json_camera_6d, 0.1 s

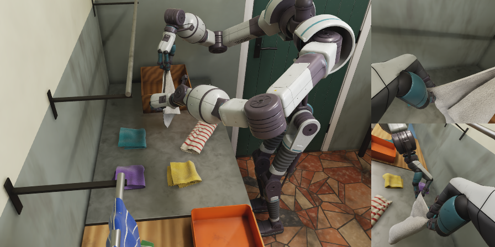R -95 -289 1636, -3 83 55, -46 48 -74, 0, tips 21 42 153, 30 61 154, 6 61 155. L -121 -90 1589, -3 21 98, 100 -1 4, 0, tips 15 -53 151, 26 -64 155, 5 -61 155. Base. Camera 1913, -1 -80 -60
{"right": {"position": [-0.095, -0.289, 1.636], "rotation": [0.886, 0.277, -0.371, -0.462, 0.481, -0.745], "gripper": 0.000, "thumb": [0.021, 0.042, 0.153], "index": [0.030, 0.061, 0.154], "middle": [0.006, 0.061, 0.155]}, "left": {"position": [-0.121, -0.090, 1.589], "rotation": [-0.021, -0.977, 0.211, 0.999, -0.013, 0.036], "gripper": 0.000, "thumb": [0.015, -0.053, 0.151], "index": [0.026, -0.064, 0.155], "middle": [0.005, -0.061, 0.155]}, "base": [0.000, 0.000, 0.000]}

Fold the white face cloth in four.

{"right": {"position": [-0.095, -0.286, 1.650], "rotation": [0.828, 0.336, -0.448, -0.560, 0.447, -0.698], "gripper": 0.000, "thumb": [0.024, 0.066, 0.144], "index": [0.029, 0.046, 0.147], "middle": [0.007, 0.053, 0.151]}, "left": {"position": [-0.114, -0.095, 1.572], "rotation": [-0.027, -0.935, 0.353, 0.999, -0.012, 0.044], "gripper": 0.000, "thumb": [0.024, -0.073, 0.144], "index": [0.029, -0.045, 0.147], "middle": [0.006, -0.053, 0.150]}, "base": [0.000, 0.000, 0.000]}
